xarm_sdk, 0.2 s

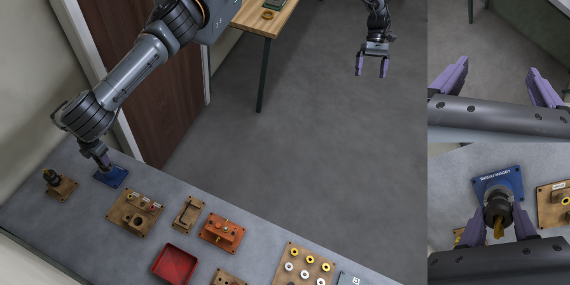R -202 -507 979, 0 0 -100, 100 -9 0, 43. L 605 286 1063, 25 -70 -67, -90 -43 12, 94. Base. Camera 485 -853 2018, -27 48 -83, 89 45 -3
right.set_servo_cartesian([-202.5, -507.4, 979.2, -179.7, -0.1, 85.1])
right.set_gripper_position(389)
left.set_servo_cartesian([605.4, 285.6, 1063.1, 169.7, -47.3, -56.9])
left.set_gripper_position(850)
base.move(0.0, 0.0, 0.0)

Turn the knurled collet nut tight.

right.set_servo_cartesian([-202.5, -507.3, 979.3, -179.8, 0.0, 85.1])
right.set_gripper_position(525)
left.set_servo_cartesian([605.2, 285.4, 1062.9, 169.7, -47.3, -56.9])
base.move(0.2, 0.1, 0.0)
